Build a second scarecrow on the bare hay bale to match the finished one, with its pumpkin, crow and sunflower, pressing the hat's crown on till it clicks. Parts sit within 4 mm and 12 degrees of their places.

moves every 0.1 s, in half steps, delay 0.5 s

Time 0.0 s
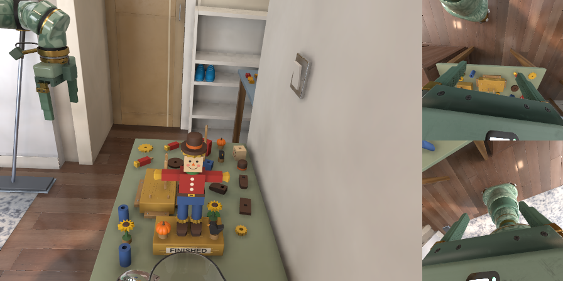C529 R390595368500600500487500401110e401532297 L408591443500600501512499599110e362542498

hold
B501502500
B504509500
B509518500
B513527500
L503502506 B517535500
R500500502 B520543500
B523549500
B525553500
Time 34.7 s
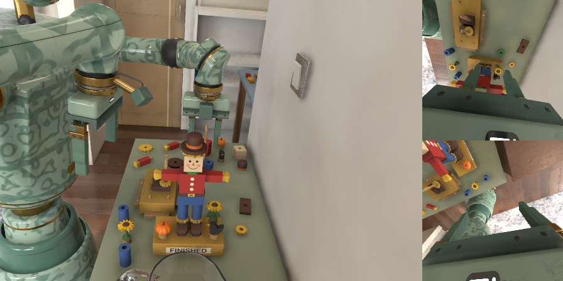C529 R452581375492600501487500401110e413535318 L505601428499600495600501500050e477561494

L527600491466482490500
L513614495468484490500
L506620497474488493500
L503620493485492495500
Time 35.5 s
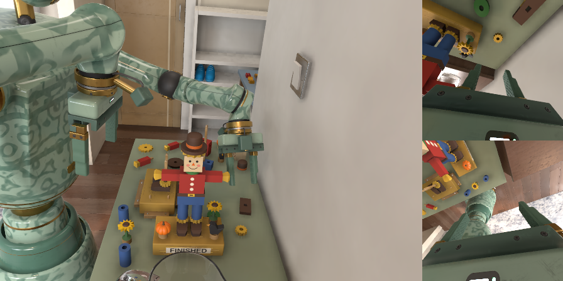C529 R452581375492600502487500401110e413535318 L530627418515583446596501527050e473590499

L499512494
L498502498
hold
hold
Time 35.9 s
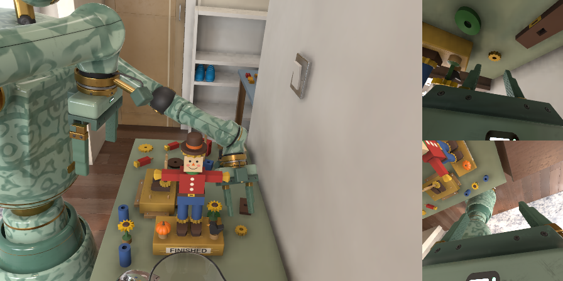C529 R452581375492600501487500401110e413535318 L532650416518579441595501530050e467601495

L503512493
L506522489502498500500
L506520487
L504516489500500500476
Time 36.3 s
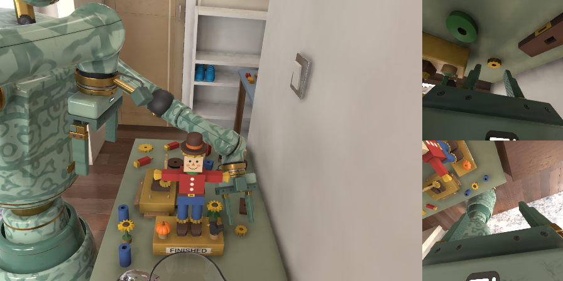C529 R452581375492600501487500401110e413535318 L532654415519578441595500530050e466602492

L503508493
hold
hold
L498498502
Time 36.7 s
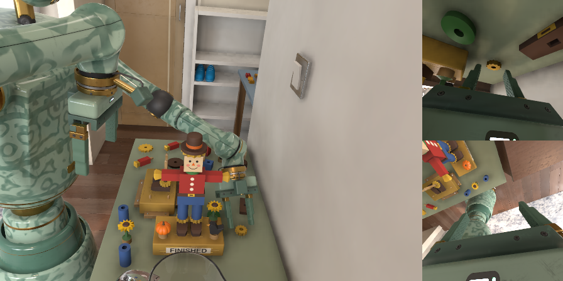C529 R452581375492600501487500401110e413535318 L533657413519579441595500530050e466601489

L498486502500500500494
L498468500500502500500
L497438505
L494412513500502500500
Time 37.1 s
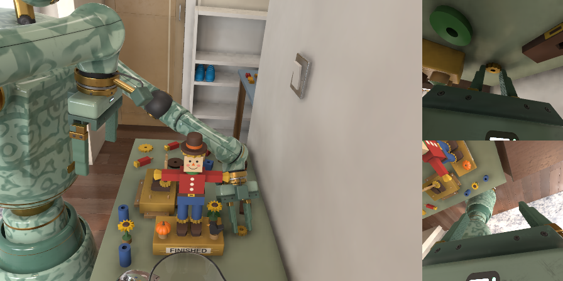C529 R452581375492600501487500401110e413535318 L533659412519579441595500530031e465600484

L486394523500506500500
L475390531500512500500
L458402538500516502500
L443418541500520502500
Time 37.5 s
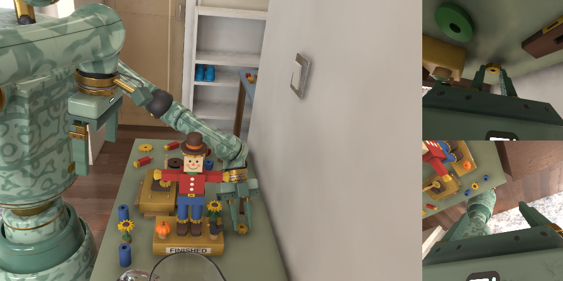C529 R452581375492600502487500401110e413535318 L533654412518579441595500530031e467599489

L425440547500524502500
L410456552500526502500
L396472554500530502500
L388484556498532502500
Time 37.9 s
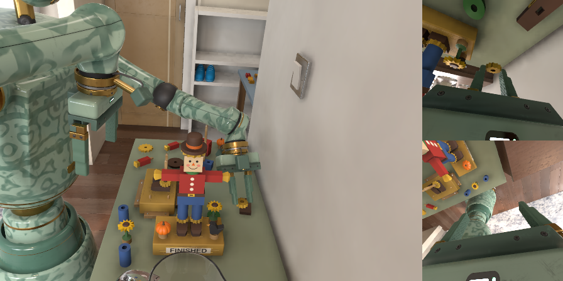C529 R452581375492600502487501401110e413535318 L529631417516579440597499525031e470596502

L385494559498530502500
L385496561500528502500
L395500559500524502500
L410504554501520504500
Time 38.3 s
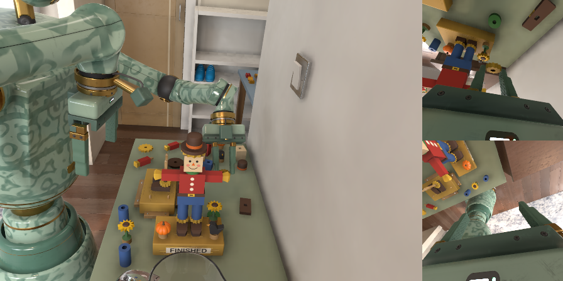C529 R452581375492600502487501401110e413535318 L515620426507579439599499510031e470596515

L439508542500514502500
L464510527500508502500
L484506513
hold
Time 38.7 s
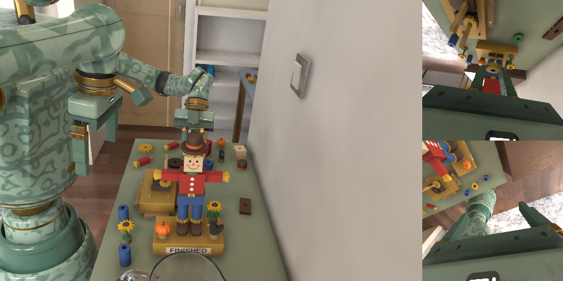C529 R452581375492600502487501401110e413535318 L491618439494579439599499489031e463598533

hold
L498500500
hold
L495504507
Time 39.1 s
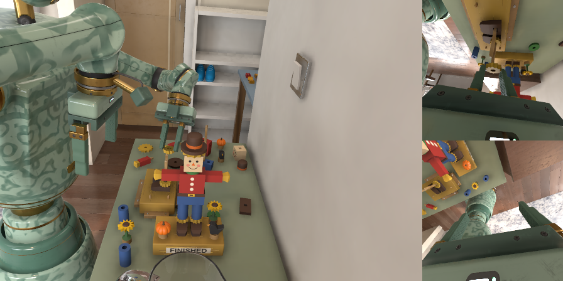C529 R452581376492600502487501401110e413535318 L477619448487579440598500479031e457598544

L494510511
L495514507
L496516503
L498520500500500498500
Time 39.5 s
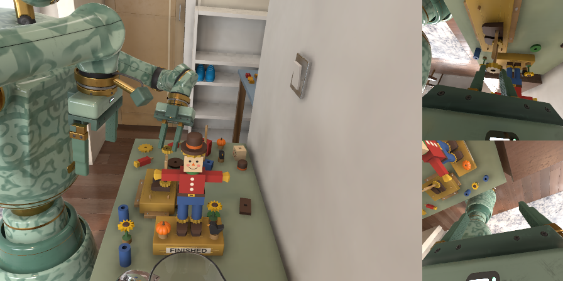C529 R452581375492600501487500401110e413535318 L477619448487579440598500479031e457598544

L500526500
L500546500
L500566500498500500500
L500570500
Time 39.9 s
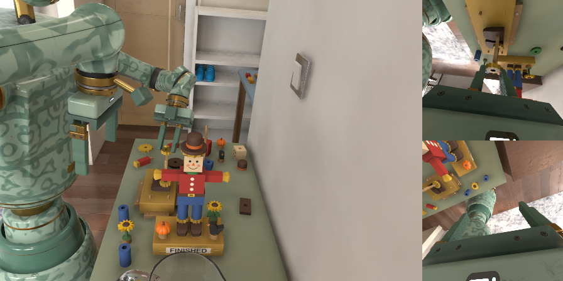C529 R452581376492600501487500401110e413535318 L476622450487579440598500479031e455599546

L500566500500498498500
L500548500
L500526500
L500510500
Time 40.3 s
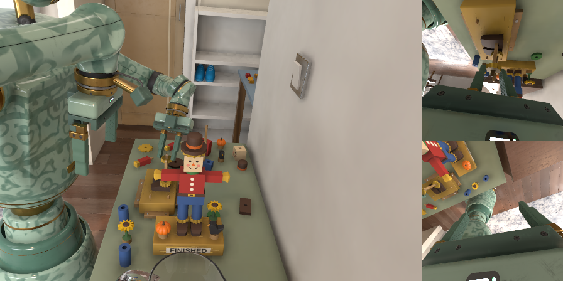C529 R452581375492600501487500401110e413535318 L476630450487579440598500478031e452603546

hold
hold
L500500500500500500512
hold
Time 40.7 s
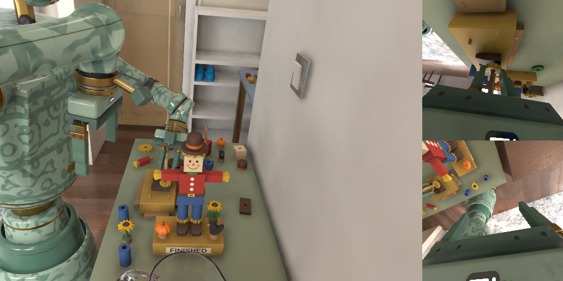C529 R452581375492600501487500401110e413535318 L476643450488578439598499479031e447610545

hold
hold
L499492504
L500482512
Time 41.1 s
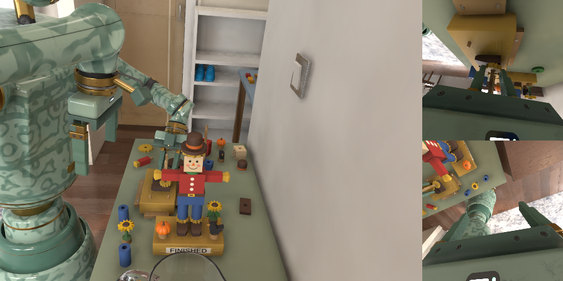C529 R452581375492600501487500401110e413535318 L476644450488578439598499479043e447610545

L504476520
L504474520
L503478518
L502484512
L501488508
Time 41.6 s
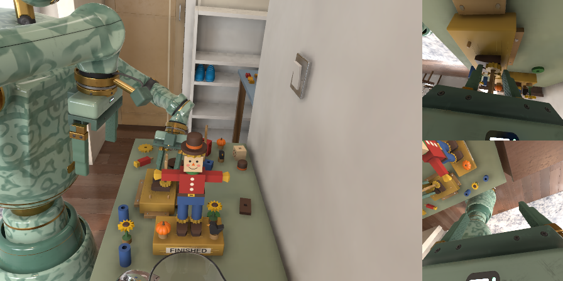C529 R452581375492600502487500401110e413535318 L476643450488578439598499479043e447610545

L501490506
L500488508
L500486512
L502488510
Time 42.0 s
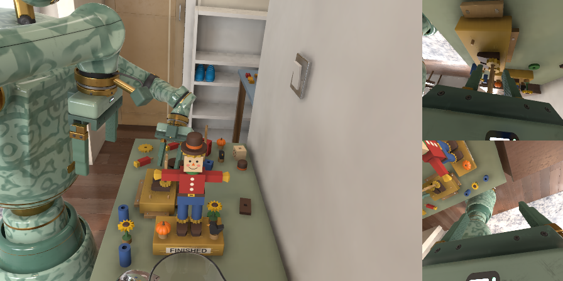C529 R452581375492600501487500401110e413535318 L477638454488578439598499479043e447606549

L501494504
hold
hold
R498494500e502498500 L498494500e500492500
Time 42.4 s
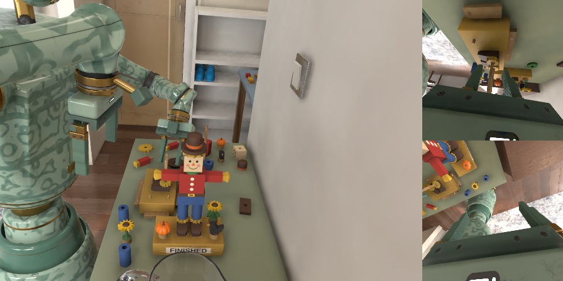C529 R452581375492600502487500401110e413535318 L477635457488578439598499479043e447604551

R498480500e504494499 L498478500e500470502
R496464501e502484502 L498462500e501446504
R496452501e500474502 L498452500e501436504
R498446500e501468504 L498446500e500436502
R500452500e499464504 L500452500e498442500
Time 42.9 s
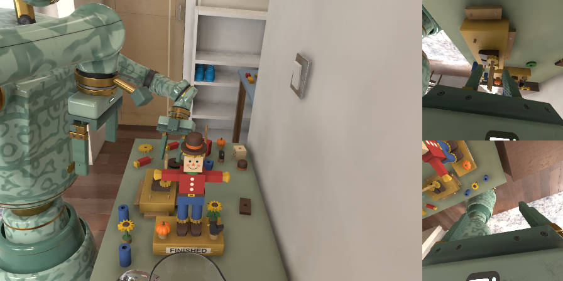C529 R452581375492600502487500401110e413535318 L478634457488578439598499479043e447603551

R500458500e499464504 L500458500e498446498
R500466500e499468504 L500468500e495454497
R502482500e500478502 L500482500e493466497
Re502494502
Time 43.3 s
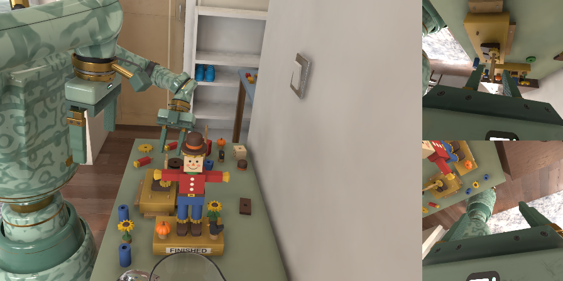C529 R452574376492600502487501401110e414531318 L477627457488578439598499479043e447593552

L500500500
hold
hold
hold
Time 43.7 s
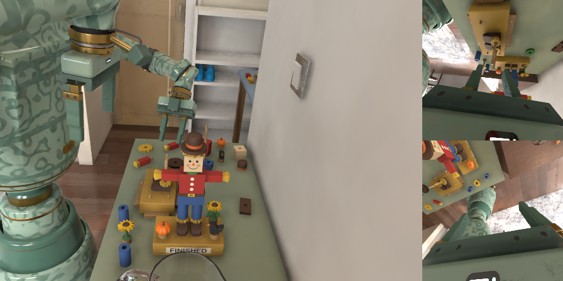C529 R452564375491600502487500401110e413524319 L478617457488578439598499479043e447581552

L497496494
L493492487502498500500
L480488469502496500500
L464486450504494499500
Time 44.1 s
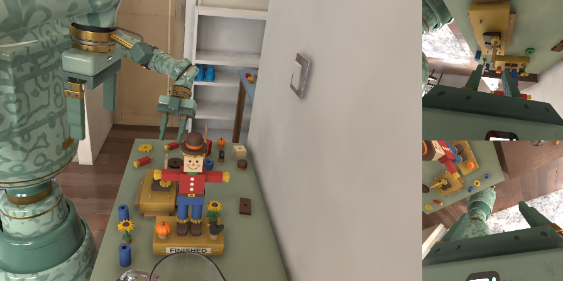C529 R453564375492600502487500401110e413523319 L478617457488578439598499479043e446580552

L437488435508488499500
L415492429510482500500
L403496431510478500500
L398502436510476500500
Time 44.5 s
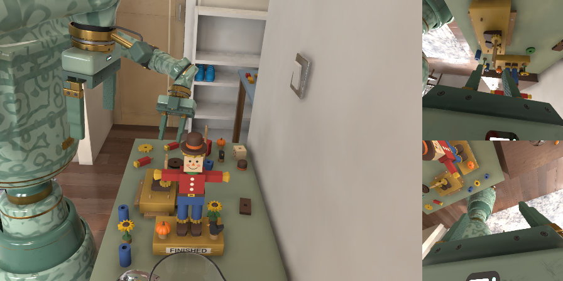C529 R452564375492600502487500401110e413523319 L477616455489579439598499480043e448580550

L401506438510476500500e525528408
L406510436511478502500e522528390
L426516435511480502500
L449520434509484502500
